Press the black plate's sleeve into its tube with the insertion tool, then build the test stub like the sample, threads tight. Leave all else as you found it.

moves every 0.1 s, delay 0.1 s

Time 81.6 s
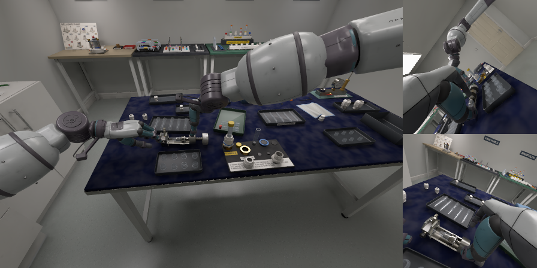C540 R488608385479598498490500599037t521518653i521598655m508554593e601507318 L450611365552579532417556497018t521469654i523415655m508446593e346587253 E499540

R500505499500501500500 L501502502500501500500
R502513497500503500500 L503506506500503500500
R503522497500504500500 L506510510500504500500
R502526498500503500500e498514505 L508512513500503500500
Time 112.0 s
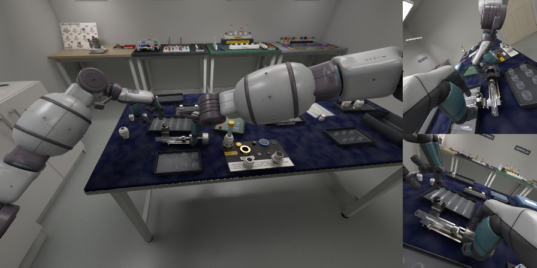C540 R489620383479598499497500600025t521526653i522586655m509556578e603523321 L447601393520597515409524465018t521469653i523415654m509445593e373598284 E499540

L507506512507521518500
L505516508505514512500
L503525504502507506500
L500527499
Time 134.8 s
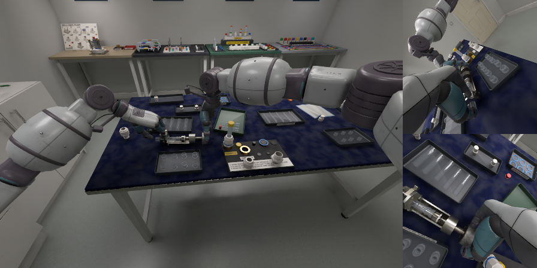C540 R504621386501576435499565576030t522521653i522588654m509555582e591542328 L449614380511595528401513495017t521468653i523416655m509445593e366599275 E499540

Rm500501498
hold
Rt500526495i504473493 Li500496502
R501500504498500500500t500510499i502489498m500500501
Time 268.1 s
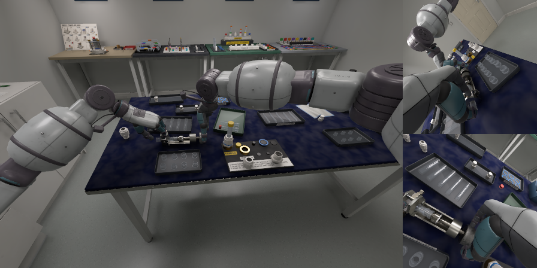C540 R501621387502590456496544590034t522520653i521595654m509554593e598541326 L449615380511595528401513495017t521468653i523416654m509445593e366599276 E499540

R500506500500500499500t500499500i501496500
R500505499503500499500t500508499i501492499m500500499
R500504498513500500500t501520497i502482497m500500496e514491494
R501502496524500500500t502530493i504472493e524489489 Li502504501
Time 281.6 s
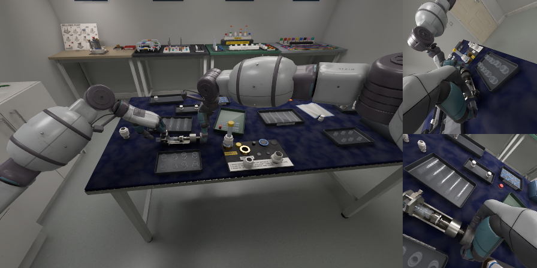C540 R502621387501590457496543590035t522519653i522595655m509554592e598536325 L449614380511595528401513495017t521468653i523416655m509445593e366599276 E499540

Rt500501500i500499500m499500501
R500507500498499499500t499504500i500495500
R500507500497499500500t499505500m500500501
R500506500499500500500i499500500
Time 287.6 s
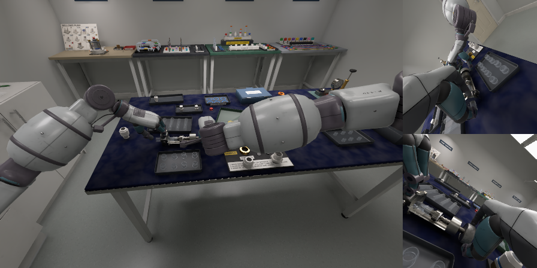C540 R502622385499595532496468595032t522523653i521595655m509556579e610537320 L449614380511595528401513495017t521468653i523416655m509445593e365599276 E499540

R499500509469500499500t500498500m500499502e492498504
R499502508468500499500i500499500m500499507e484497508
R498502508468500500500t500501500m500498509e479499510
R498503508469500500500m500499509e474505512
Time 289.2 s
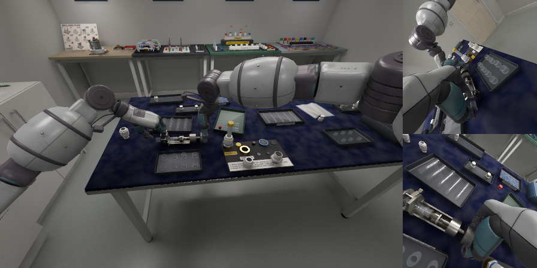C540 R502622387501593462496538593030t521523653i522592654m509554592e600535325 L449615380511595528401513495017t521468653i523416655m509445593e366599276 E499540

R501503494531500501500t502530493i504472493m500500496e522496489
R500504494532500501500t502528494i504473494m500500496e519507491
R500506494533500501500t502527494i504475494m500500496e514518494
R500506494532500501500t502525495i503477495m500500496e510526496
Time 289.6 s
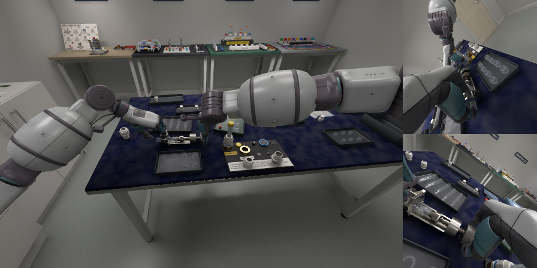C540 R502622386500600507496493600029t521523653i522591654m509554586e609534320 L449615380511595528401513495017t521468653i523415655m509445593e366599276 E499540

R500507494531500501500t502523495i503479495m500500496e505529498
R499507496522500501500t501521496i502480496m500500496e500522500
R499506499510499501500t501520496i503481496m500501497
Rt501521496i503479496 Li502504501
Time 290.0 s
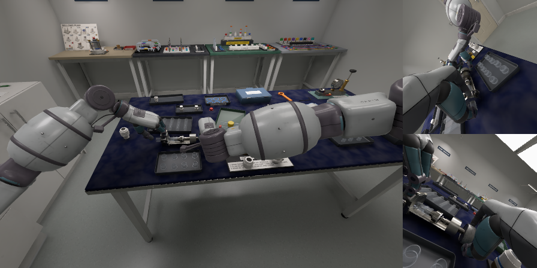C540 R502621385498589546496454589029t522524653i522592654m509554581e611543320 L449615380511595528401513495017t521468653i523416655m509445593e365599276 E499540

R499507503501500500500m500502499
hold
Rt501518497i502481496m500501499
R499507502503500500500t501508499i501491499
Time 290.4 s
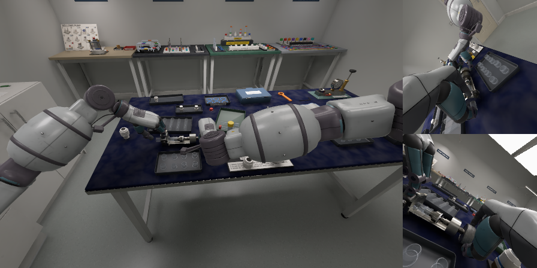C540 R502621385498588547496453588030t522524653i522592655m509556579e611544320 L449615380511595528401513495017t521468653i523416655m509445593e365599276 E499540

R500506502505500500500t500499500i501500500m500499500
R500507502503500500500i500501500m500499501 Li502503499
R499507503499500500500t500499500
R499507506489500500500t500498500i499500500e501491500
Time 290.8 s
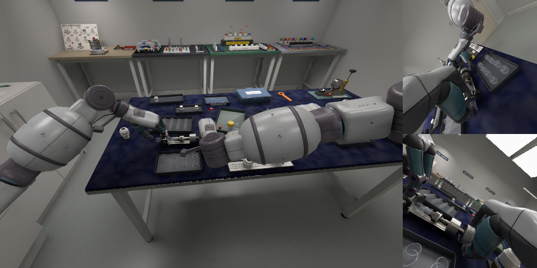C540 R502621385498587549496450587031t522523653i522594655m509555579e611545320 L449615380511595528401513495017t521468653i522416655m509445593e365599276 E499540

R500507508477500499500t500497500i500501500e498478501
R499505509470500499500t499495501i500502500e495472502
R498503508469499500500t499495501e492474503
R498500508469500500500m500500501
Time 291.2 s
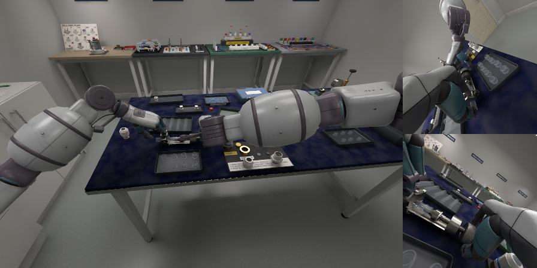C540 R503623386500598522496478597034t522521653i522596655m509555579e610537320 L449615380511595528401513495017t521468653i523416654m509445593e365599276 E499540

R499501508468500499500t500501500m500499507
R499501509468500499500t500501500i500499500m500498509
R499503509469500500500m500499509
R498503506477500500500m500501506e478506510
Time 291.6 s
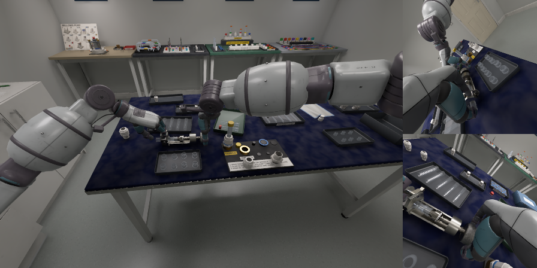C540 R502622387502597476496524597035t522519653i521597655m509554586e603532323 L449615380511595528401513495017t521468653i523415654m509445593e366599276 E499540

R499506502489500500500e487502506
Ri500501500e498502501 Li502504501
R500507499
Ri500501500m500500502
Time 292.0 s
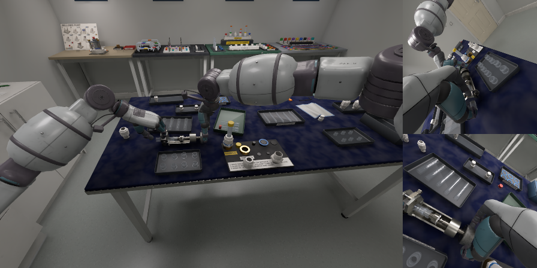C540 R502621387501590457496543590035t522519653i521595655m509554591e597533325 L449614380511595528401513495017t521468653i523415655m509445593e366599276 E499540

R500507500498500499500t500504500i501496500
R500507500497500499500t500505500
Rt500505500i501496500
R499506499501500500500t500505499i500495499m500500499
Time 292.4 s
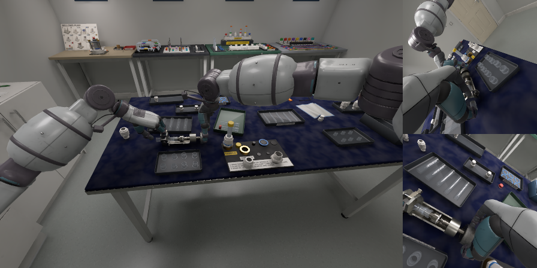C540 R502622387502590456496544590032t522521653i522593654m509554593e597533326 L449614380511595528401513495017t521468653i523416655m509445593e366599276 E499540

R500505498510500500500t501516497i502484497m500500496
R500503496521500500500t502527494i504474494 Li503504500
R500502494528500500500t502529494i504472494m500500496
R500503494531500500500t502530493i504472493m500500496e520494490
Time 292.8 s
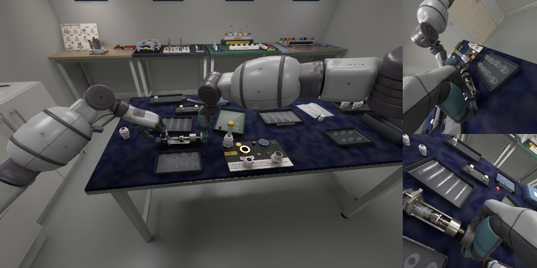C540 R502622387501596471496529596029t522523653i522591654m509554590e601531324 L449614380511595528401513495017t521468653i523416655m509445593e366599276 E499540

R500504494532500501500m500500496e517504492 Li502504499
R500505494532499501500t502529494i504473494m500500496e515515494
R500506494531499501500t502526494i504476494m500500496e509523497
R500507495530500501500t501525495i503477495m500500496e505529499
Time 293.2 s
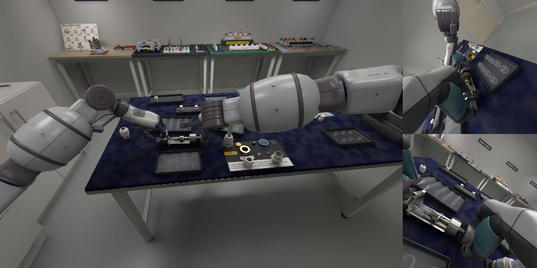C540 R502621386500599511496489599029t522523653i522591654m509555586e609532320 L449614380511595528401513495017t521468653i523415655m509445593e366599276 E499540

R499507496524500501500t501523495i503478495m500500496e502526500
Rt501522496i503479496m500500497
R499507502504500500500t501521496i503479496m500501497
hold
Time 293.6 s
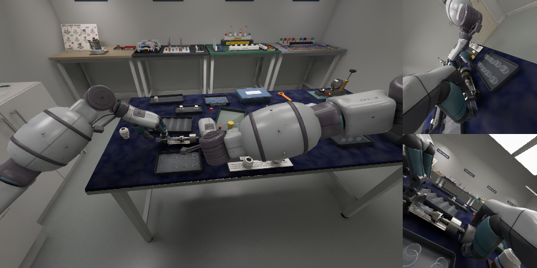C540 R502621385498588547496453588029t522524653i522592654m509555580e610541320 L449615380511595528401513495017t521468653i523416654m509445593e365599276 E499540

Rt501520496i502480496 Li502505501
R499507503502500500500t500510499i501490499
R500506502504500500500t501500500i501500500m500499501
Rt500499500 Li502504500
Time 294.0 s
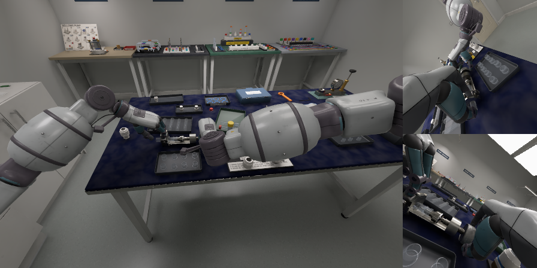C540 R502621385498588548496452588030t521524653i522593655m509556578e610541320 L449615380511595528401513495017t521468653i523416655m509445593e365599276 E499540

R500507503500499500500i500500499
R500507506491500500500t500498500
R500507508479500499500i499500500e497479501
R499505509471500499500t500495500i500502500e494470502
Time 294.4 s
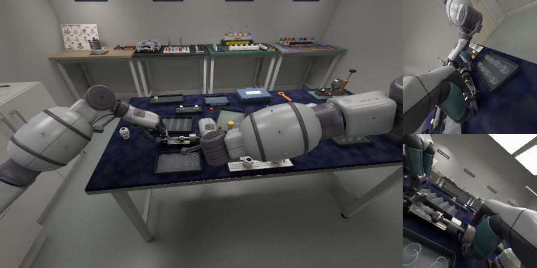C540 R502622385498590544496456590031t522524653i522595654m509555579e610541320 L449615380511595528401513495017t521468653i523416655m509445593e365599276 E499540

R499503509469500499500t499494501e494483502
R499501509469500499500e493496503
R499501509468500500500t500499500m500500505e488500506
R498502509468500500500t500501500m500500507e481498509
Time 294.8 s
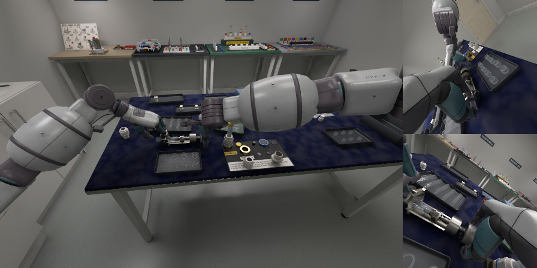C540 R503623386501600502496498600037t522518653i522597654m509555579e608533321 L449614380511595528401513495017t521468653i523416655m509445593e366599276 E499540

R498504508468500499500i500499500m500499509
R498503507475500499500m500500507
R499505503487500500500t500501500m500500505
hold
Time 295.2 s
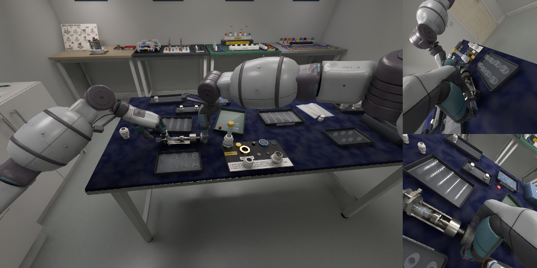C540 R502622387502591460496540591035t522519653i521596654m509554589e598534325 L449615380511595528401513495017t521468653i523416655m509445593e366599276 E499540

Ri500501501
hold
R500507500498500499500t500503500i500498501m500500502
R500507500497500499500t500505500i501495500 Li502504499
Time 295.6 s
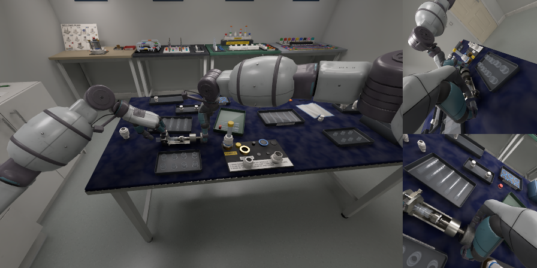C540 R502621387501590457496543590035t522520653i521595655m509554591e598535325 L449615380511595528401513495017t521468653i523416655m509445593e365599276 E499540

hold
R500506500501499500500i500496500
R501505498508500500500t501514498i502485498m500500497
R501504496519500500500t501525495i503475495m500499496e519489491
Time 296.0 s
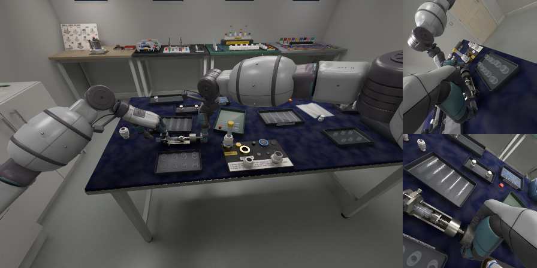C540 R502622387502590457496543590031t522521653i522592655m509554593e598535325 L449615380511595528401513495017t521468653i523415654m509445593e366599276 E499540

R501503494527500500500t502529493i504472492m500499496 Li502504501
R501503493531500500500t502529494i504474493m500500496
R501504494532500501500t501525495i503477494m500500496
R500505494532500501500t501524495i503478495m500500496
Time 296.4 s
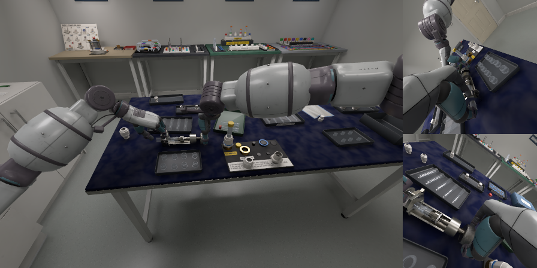C540 R503622386501600491496509600029t522522653i522590655m509553588e606532322 L449615380511595528401513495018t521468653i522415655m509445593e366599276 E499540

R500506494532500501500t501522496i503481496m500500496e510523496 Li502505500
R500507495532499501500t501521496i503482496m500500496e506525498
R499507496526499501500t500520497i502483497m500500496e503526499
R499506499513500501500t500519497m500501497e500515500
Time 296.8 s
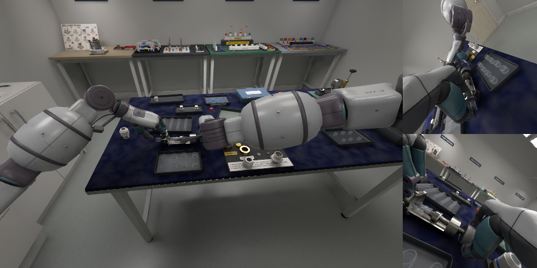C540 R503621385499593538496462593029t523522653i522590655m509554583e611540320 L449615380511595528401513495017t521468653i523415655m509445593e366599276 E499540

R499507502504500501500m500501498 Li502505500
Rt501517497m500502498
Ri502483497
R500507503503500500500t500509499i501490499
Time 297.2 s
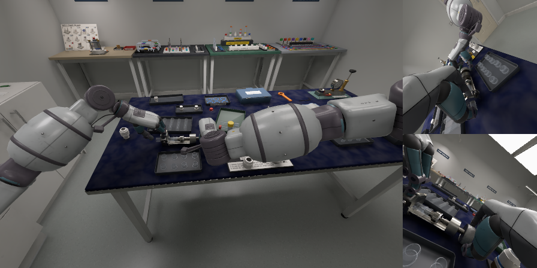C540 R502621385498588547496453588030t522523653i522591655m509555579e611543320 L449615380511595528401513495017t521468653i523416655m509445593e366599276 E499540

R500507502504500500500t500501500i500499500m500499501
R500507502504500500500t500499500i500501500
R500508503501500500500
R500508505493500499500t500499500i500500499
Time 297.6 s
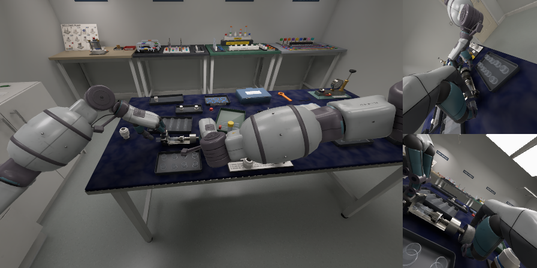C540 R503621385498587549496451587031t522522653i521593655m509555579e612544319 L449615380511595528401513495017t521468653i523416655m509445593e366599276 E499540

R500508508481500499500t500498500e499480501
R499506509472500499500t499494501i500502500e496472502
R499504509469500499500t499493500i500502500e492473503
R499501508469500500500t499494500e489477504
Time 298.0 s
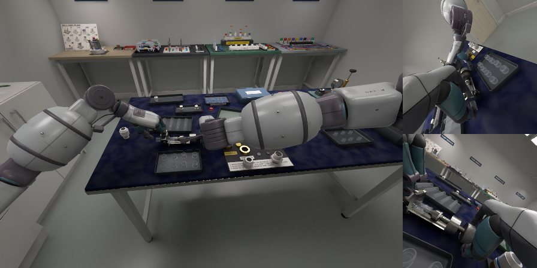C540 R503622386500597526496474597033t523522653i521595655m509555580e610537320 L449614380511595528401513495017t521468653i523416655m509445593e365599276 E499540

R499499509469500500500t499500500m500499505
R498501508469500499500t500502500m500500507
R498503509469500499500t500503500m500499509
R498504507473500500500m500500508
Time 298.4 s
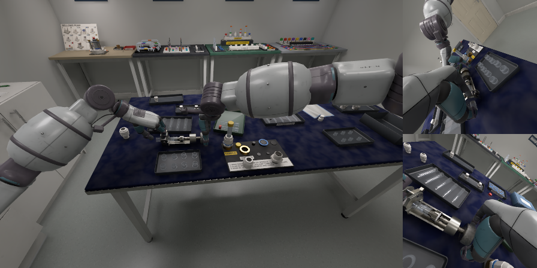C540 R503622387501598480496520598037t521518653i521597655m509554584e604530323 L449614380511595528401513495017t521468653i523416655m509445593e365599276 E499540

R499504504484500500500
Re495501502
hold
hold
